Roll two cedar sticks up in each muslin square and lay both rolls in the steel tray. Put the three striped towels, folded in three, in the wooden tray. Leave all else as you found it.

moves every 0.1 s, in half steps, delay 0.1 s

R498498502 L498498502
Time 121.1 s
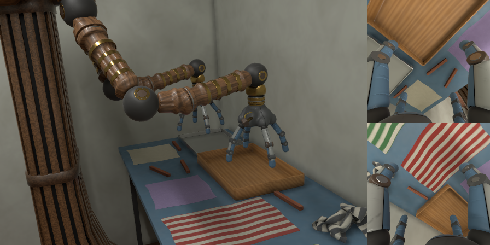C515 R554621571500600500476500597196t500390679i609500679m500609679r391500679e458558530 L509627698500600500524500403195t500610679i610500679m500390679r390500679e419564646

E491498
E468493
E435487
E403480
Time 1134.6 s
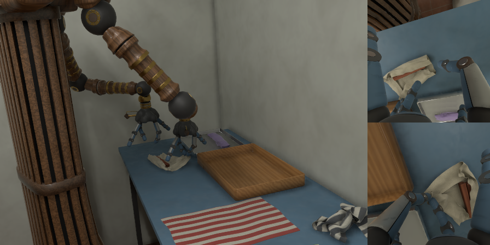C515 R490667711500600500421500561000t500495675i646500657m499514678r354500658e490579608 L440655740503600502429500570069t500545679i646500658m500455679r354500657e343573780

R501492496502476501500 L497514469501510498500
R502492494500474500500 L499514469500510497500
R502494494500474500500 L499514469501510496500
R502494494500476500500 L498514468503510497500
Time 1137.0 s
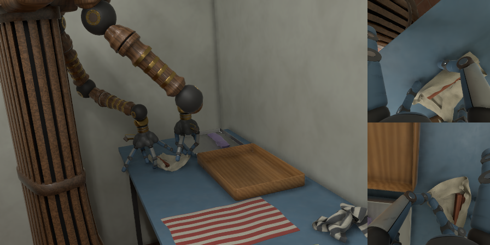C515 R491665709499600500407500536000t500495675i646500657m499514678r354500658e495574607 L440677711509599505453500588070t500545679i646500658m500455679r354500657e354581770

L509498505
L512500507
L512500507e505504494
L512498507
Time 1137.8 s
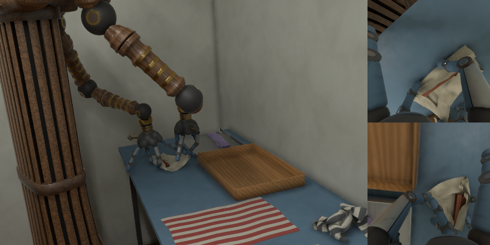C515 R491665709499600500407500536000t500495675i646500657m499514678r354500658e495574607 L446677714509599505453500589070t500545679i646500658m500455679r354500657e357581769

L506486502
L505486504
L505486504
L507486503
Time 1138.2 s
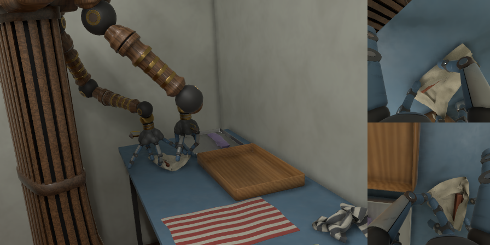C515 R491665709499600500407500536000t500495675i646500657m499514678r354500658e495574607 L448673715509599505453500588070t500545679i646500658m500455679r354500657e358581770

L509488505
L509492505
L511496506
L511498506
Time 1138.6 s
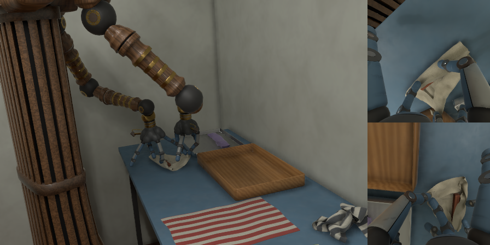C515 R491665709499600500407500536000t500495675i646500657m499514678r354500658e495574607 L450672716509599505453500588070t500545679i646500658m500455679r354500657e359580770

L512498507
L512498507
L512498507
L512498507
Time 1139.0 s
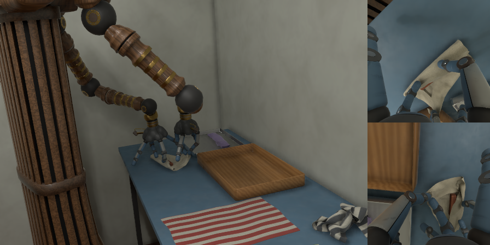C515 R491665709499600500407500536000t500495675i646500657m499514678r354500658e495574607 L453672718509599505453500588070t500545679i646500658m500455679r354500657e361580770

L512498507
L512500504
L512500504
L511500506
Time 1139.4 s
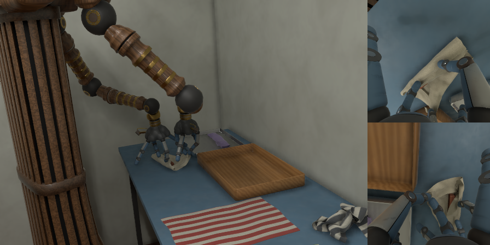C515 R491665709499600500407500536000t500495675i646500657m499514678r354500658e495574607 L456672720509599505453500588070t500545679i646500658m500455679r354500657e363580770

L511498506
hold
L500500500
hold
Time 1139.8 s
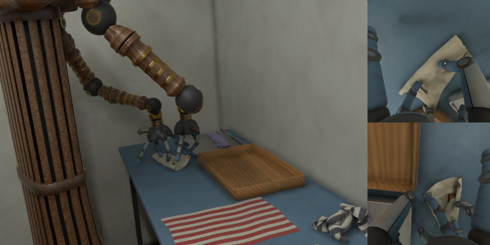C515 R491665709499600500407500536000t500495675i646500657m499514678r354500658e495574607 L458672720509599505453500588070t500545679i646500658m500455679r354500657e364579770

hold
L497492500t500497500m500502500
L499484502t500491500m500508500
L498476506t500488500m500511500
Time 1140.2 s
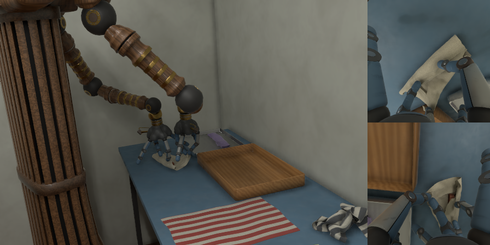C515 R491665709499600500407500536000t500495675i646500657m499514678r354500658e495574607 L458670721509599505453500588059t500538679i646500658m500460679r354500657e364579770

L495472509t500489500m500512500
L493474515499498502500t500495500m500505500
L492480522499498504500t500497500m500505500
L494484526499498504500t500496498i499500501m500505498r501500501
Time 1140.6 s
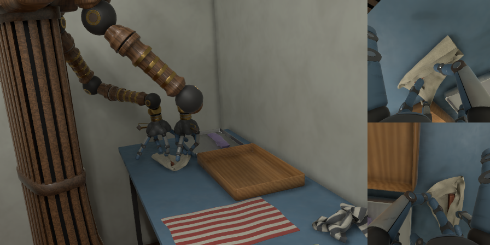C515 R491665709499600500407500536000t500495675i646500657m499514678r354500658e495574607 L457665724508600505453500588043t500531679i646500658m500468679r354500657e363577773

L495486529497496503500t500490496i494500505m500514494r504500504
L493486528497496503500t500499500i500500499m500501500r501500500
L493486528497498503500t500497499i498500502m500505498r501500501
L495488529497498503500t500505502i504500497m500495503r497500497
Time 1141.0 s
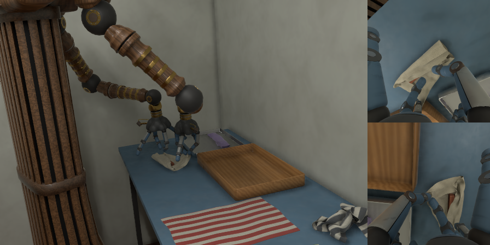C515 R491665709499600500407500536000t500495675i646500657m499514678r354500658e495574607 L456662731506600503451500587031t500525677i644500659m500475676r356500659e361575776

L499492530499496504500
L502496530499496504500
L502498530499498504500m500498501r496500497
L502498530497498503500r497500497
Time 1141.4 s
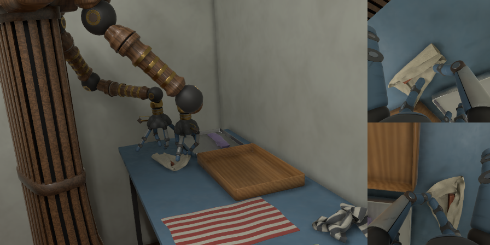C515 R491665709499600500407500536000t500495675i646500657m499514678r354500658e495574607 L456661738502600502448500586038t500529678i646500658m500472678r356500660e360573778

L502498530497498503500
L501498524497498503500
L502498517499498502500
L501498508
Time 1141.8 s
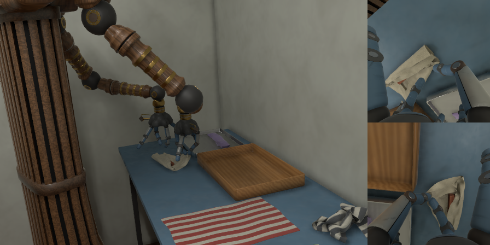C515 R491665709500600500407500536000t500495675i646500657m499514678r354500658e495574607 L457661743500600500447500585038t500529679i646500658m500471679r354500658e361572780

hold
hold
hold
L497500503497500497500
L497502507491500495500
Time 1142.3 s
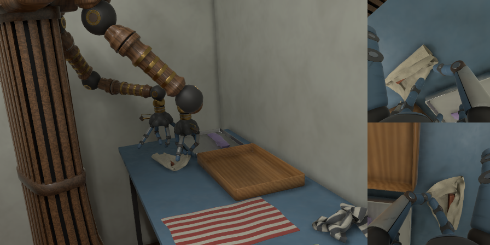C515 R491665709499600500407500536000t500495675i646500657m499514678r354500658e495574607 L457661744501600499447501585038t500529679i646500658m500471679r354500658e360572780

L497504513483502492500
L496504517479502488500
L495506519477500487500
L495508519479502488500
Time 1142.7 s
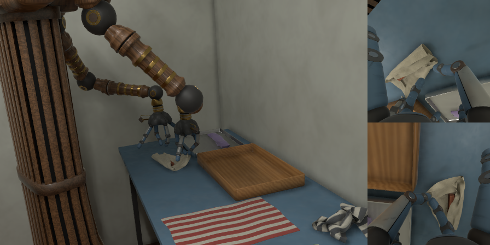C515 R491665709499600500407500536000t500495675i646500657m499514678r354500658e495574607 L456663747509598482449520584038t500529679i646500658m500471679r354500658e351573780

L495506519479502488500
L496506517477502487500
L496508517477502487500
L496506515479500488500
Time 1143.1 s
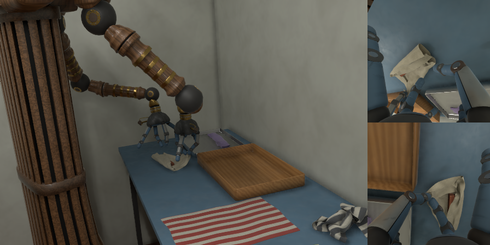C515 R491665709499600500407500536000t500495675i646500657m499514678r354500658e495574607 L456665750517593468453537580038t500529679i646500658m500471679r354500658e343574779

L497504513483500489500
L497502510488500493500
hold
L500500500498500499500
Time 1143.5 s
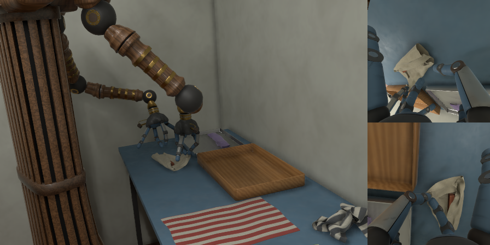C515 R491665709500600500407500536000t500495675i646500657m499514678r354500658e495574607 L456665753522589459455547576038t500529679i646500658m500471679r354500658e340575777

hold
hold
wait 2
L498498496
hold
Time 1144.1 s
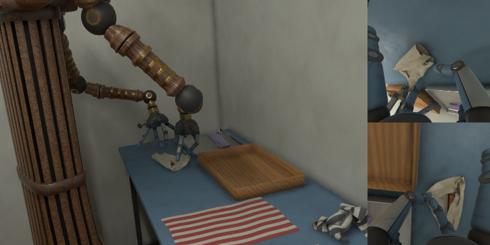C515 R491665709500600500407500536000t500495675i646500657m499514678r354500658e495574607 L456665752522588459455547576038t500529679i646500658m500471679r354500658e340576777

hold
hold
L498498496506500502500
L499498494511502506500
L502500491515502507500
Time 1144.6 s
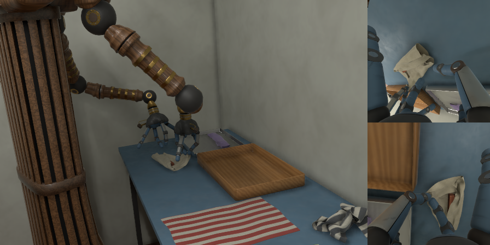C515 R491665709500600500407500536000t500495675i646500657m499514678r354500658e495574607 L456665752520590462455543578038t500529679i646500658m500471679r354500658e341575778

L502502488521502509500
L501502486522504510500
L502500488522504510500
L502502488522504510500
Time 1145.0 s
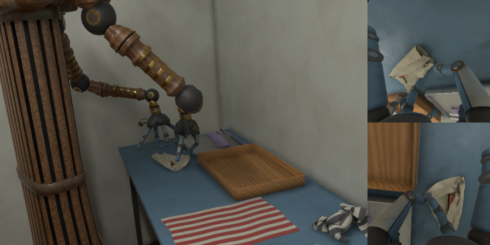C515 R491665709500600500407500536000t500495675i646500657m499514678r354500658e495574607 L456666750513596475454529584038t500529679i646500658m500471679r354500658e347573780

L503502487522504510500
L502502488524504512500
L500504490522504510500e553488504
L500506490518502509500
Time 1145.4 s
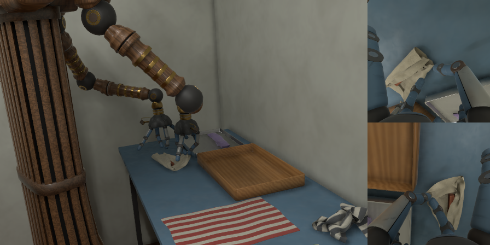C515 R491665709500600500407500536000t500495675i646500657m499514678r354500658e495574607 L457667749505600491455510589038t500529679i646500658m500471679r354500658e357571781

L500510490514502508500
L499516492509502505500
L498522493
L497522495
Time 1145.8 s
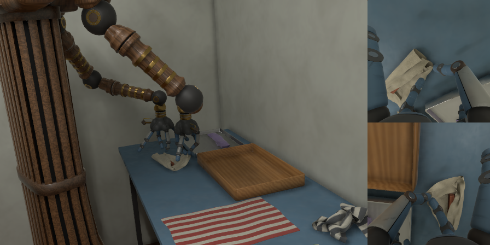C515 R491665709499600500407500536000t500495675i646500657m499514678r354500658e495574607 L457671748500600500456499590038t500529679i646500658m500471679r354500658e362571779

L497522497
L498518499
L500512497
hold
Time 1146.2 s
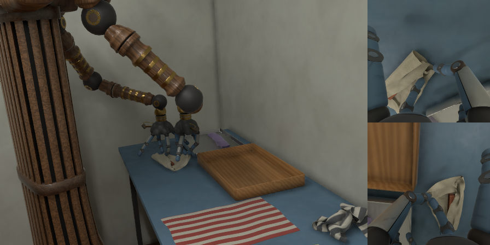C515 R491665709500600500407500536000t500495675i646500657m499514678r354500658e495574607 L457675747500600500456500590038t500529679i646500658m500471679r354500658e363573778

hold
hold
Lt500496500m500505500
L500498497
L501498496t500496500m500505500
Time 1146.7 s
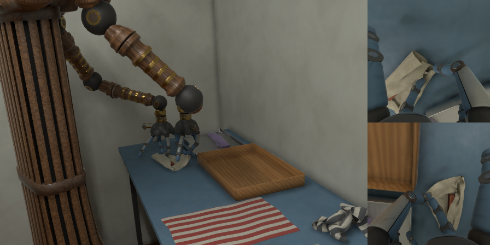C515 R491665709499600500407500536000t500495675i646500657m499514678r354500658e495574607 L457676747500600500456500590034t500527679i646500658m500473679r354500658e363573778

L499500494t500496500m500505500
L499500494t500496500m500505500
Lt500496500m500505500
L501498496t500496500m500505500
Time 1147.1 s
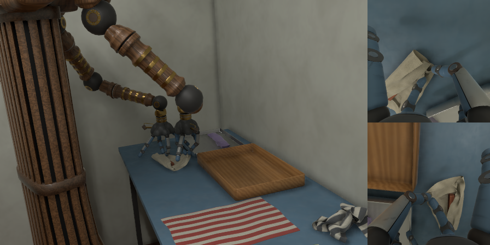C515 R491665709499600500407500536000t500495675i646500657m499514678r354500658e495574607 L457676746500600500456500590023t500522679i646500658m500479679r354500658e363573777

Lt500496500m500505500
L499498494t500496500m500506500
Lt500495500m500506499
L501498496t500495500m500506499
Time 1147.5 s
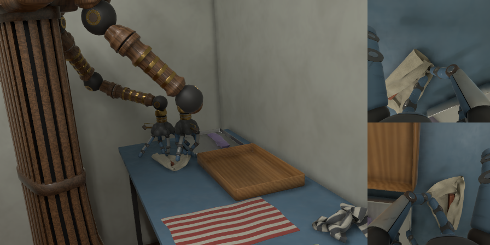C515 R491665709499600500407500536000t500495675i646500657m499514678r354500658e495574607 L458676745500600500456500590012t500517679i646500658m500485679r354500658e364573777

Lt500495500m500506500
L498500496t500495500m500505500
L498500496t500495500m500506501
L500498497t500495500m500507501
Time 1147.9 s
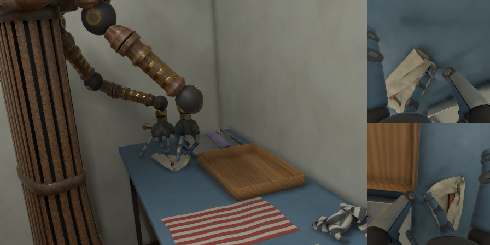C515 R491665709499600500407500536000t500495675i646500657m499514678r354500658e495574607 L458676745500600500456500590000t500510679i646500658m500491679r354500658e364573777

Lt500495500m500507500
Lt500493500
Lt500490498m500509496
Lt500485491i497500503m500522488r505500504
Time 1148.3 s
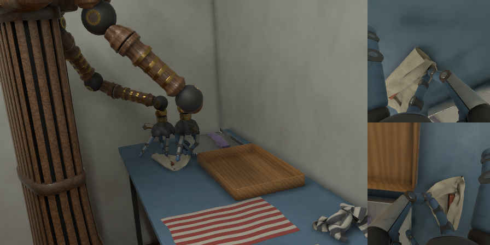C515 R491665709499600500407500536000t500495675i646500657m499514678r354500658e495574607 L458676745500600500456500590000t500508682i646500658m500493683r354500658e364573777

Lt500478484i493500506m500535478r508500506
Lt500476482i491500508m500538474r508500506
Li492500506m500537475r508500506
Lt500476484i492500506r508500506
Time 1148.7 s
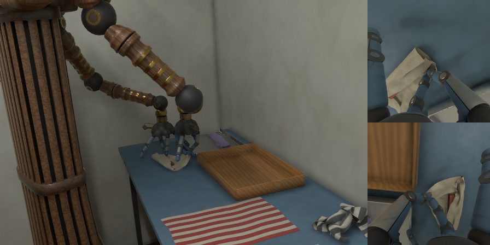C515 R491665709499600500407500536000t500495675i646500657m499514678r354500658e495574607 L458675745500600501456500590000t500507680i639500664m500495682r359500661e364573777

Li493500505r508500506
Lr508500506
Lr508500506
L497502497i501500499
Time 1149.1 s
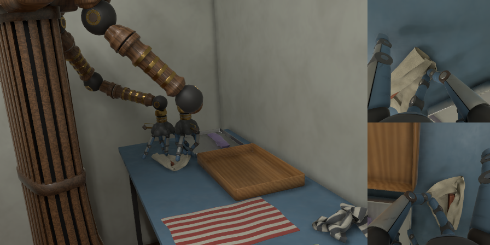C515 R491665709499600500407500536000t500495675i646500657m499514678r354500658e495574607 L458675745501600501456500590000t500507680i628500672m500495682r362500664e364573777

Lr508500505
Lr508500505
Lr508500505
L500500500r508500505
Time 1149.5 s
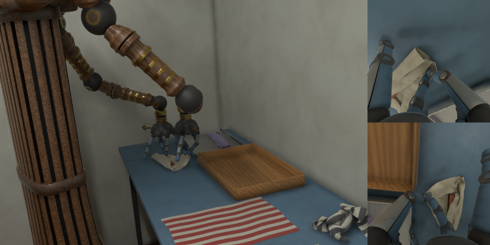C515 R491665709500600500407500536000t500495675i646500657m499514678r354500658e495574607 L458675745501600501456500590000t500507680i624500674m500495682r367500667e363574777

L504498501
L507494503r508500505
L511492506r508499505
L511488506r508499504
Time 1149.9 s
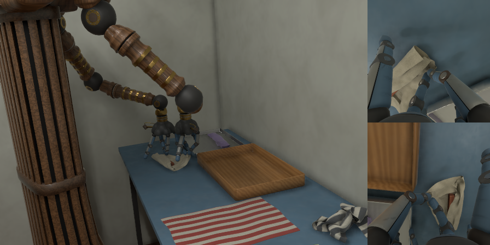C515 R491665709500600500407500536000t500495675i646500657m499514678r354500658e495574607 L460674745501600501456500590000t500507680i624500674m500495682r374501671e365573777

L509486505r508499504
L506482505r507500504
L503480503
L500480503r504500502
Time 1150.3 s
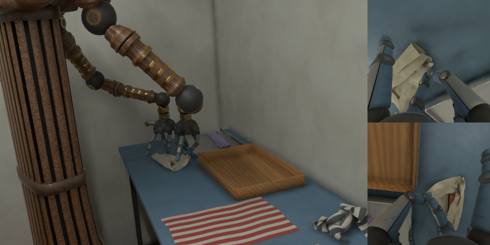C515 R491665709499600500407500536000t500495675i646500657m499514678r354500658e495574607 L462671747500600500456500590000t500507680i624500674m500495682r382500676e366572778

L499484502t500498499i507500495m500503499r499500500
Lt500499498i513500491m500499497r486500493
Lt500499498i517500488m500499497r480500488
Li517500487r481500487
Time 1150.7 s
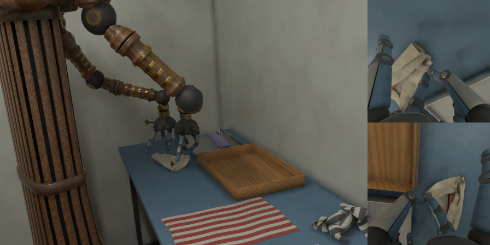C515 R491665709500600500407500536000t500495675i646500657m499514678r354500658e495574607 L462669747500600500456499590000t500508680i632500669m500492681r371500671e366571779

Lt500497498m500504496r487500491
L498498499t500496498i505500496m500506496r495500497
Lm500507496r502500502
L498498496t500499499m500505497r503500502
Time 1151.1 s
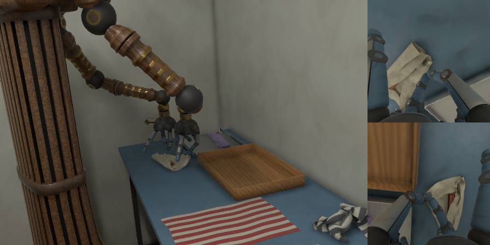C515 R491665709499600500407500536000t500495675i646500657m499514678r354500658e495574607 L462669747500600500456500590000t500507679i641500662m500491680r361500664e366571779

L498498493t500506500i503500497m500497498r498500498
L494500488t500514502i504500496m500489500r493500494
L493500484t500512500i505500496m500488499r493500494
L491502482t500508500i503500497m500491501
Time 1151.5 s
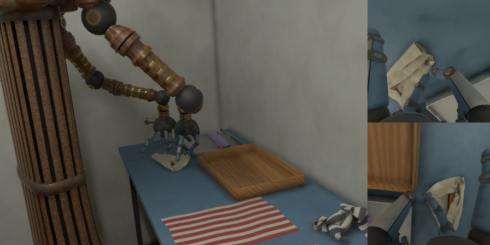C515 R491665709499600500407500536000t500495675i646500657m499514678r354500658e495574607 L461669745500600500456500590015t500518679i642500661m500483679r356500659e366572778

L490506484i504500496m500496500
L491510485t500501500i502500498r499500499
L493512489
L492514494t500499500m500501500
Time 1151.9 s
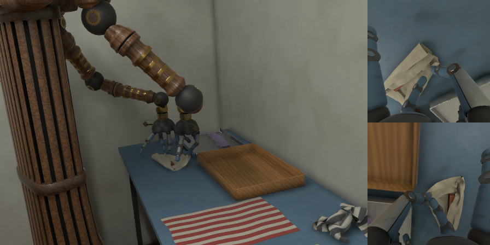C515 R491665709499600500407500536000t500495675i646500657m499514678r354500658e495574607 L459671742500600500456499590022t500521679i646500658m500480679r354500658e365573777

L494516495
L495518496
L497518497
L498514499
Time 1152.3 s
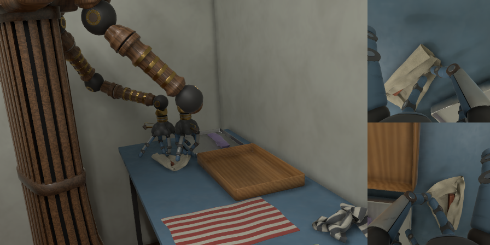C515 R491665709499600500407500536000t500495675i646500657m499514678r354500658e495574607 L459675741500600500456500590020t500520679i646500657m500481679r354500658e365574775

L498510499
L497506500
hold
hold
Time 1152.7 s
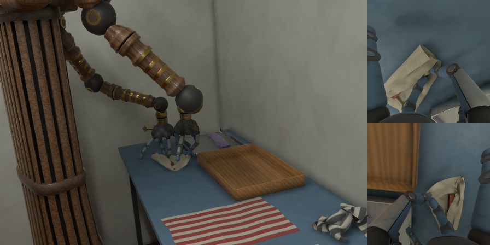C515 R491665709500600500407500536000t500495675i646500657m499514678r354500658e495574607 L459677741500600501456500590020t500520679i646500657m500481679r353500656e365575775

hold
L502500501r501500502
L503500503
L506500502
L507500503r503501503
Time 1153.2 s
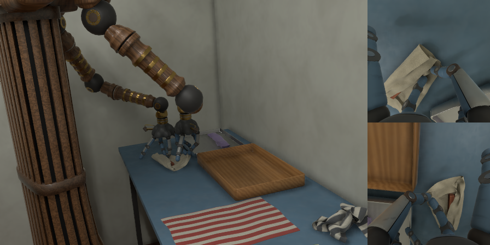C515 R491665709499600500407500536000t500495675i646500657m499514678r354500658e495574607 L459677742500600501456500590020t500520679i646500657m500481679r353500656e366575775

L507500503r503501503
L507498503
L506498505r503500502
L508498506r500500499
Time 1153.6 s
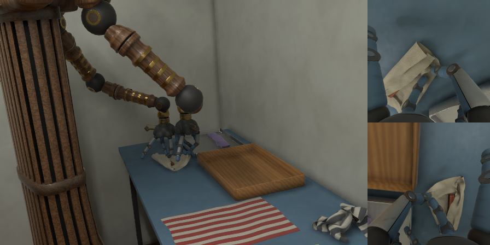C515 R491665709499600500407500536000t500495675i646500657m499514678r354500658e495574607 L462677743500600500456500590020t500520679i646500657m500481679r356501659e368574775

L509498505r499500499
L507498503r497500498
L507500503
L507498503
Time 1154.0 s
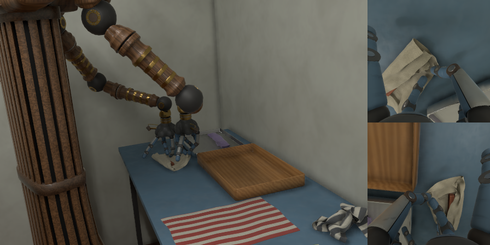C515 R491665709499600500407500536000t500495675i646500657m499514678r354500658e495574607 L464677744500600500456499590020t500520679i646500657m500481679r354500658e370574774

L507498503
L507498503
L506498502
L505498504
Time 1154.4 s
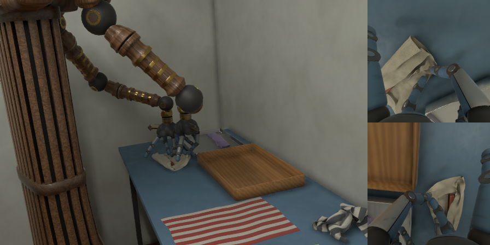C515 R491665709499600500407500536000t500495675i646500657m499514678r354500658e495574607 L466677745500600500456499590020t500520679i646500657m500481679r354500658e372574774

hold
hold
hold
L498494499
L500490500e508492506
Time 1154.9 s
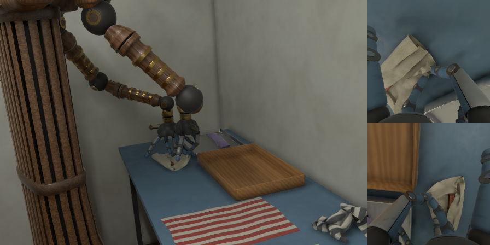C515 R491665709499600500407500536000t500495675i646500657m499514678r354500658e495574607 L466677745500600500456500590020t500520679i646500657m500481679r354500658e372573774

L502484501
L502480501
L502478501
L502478501
